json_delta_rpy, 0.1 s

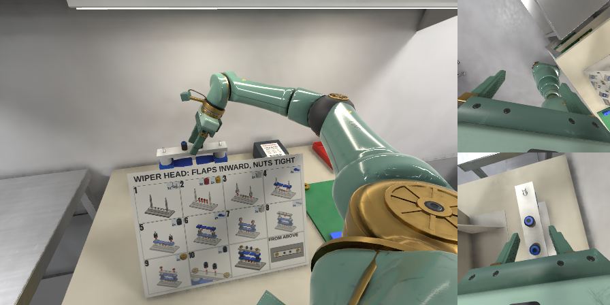R 555 -405 203, 29 41 -86, 81 -59 -1, 60. L 425 303 402, 0 0 -100, 0 -100 0, 110. Base. Head -49 35. Camera 106 -66 567, 54 -61 -58, -75 -66 0

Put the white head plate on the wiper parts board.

{"right": {"position": {"x": -0.1, "y": -0.1, "z": -1.0}}}
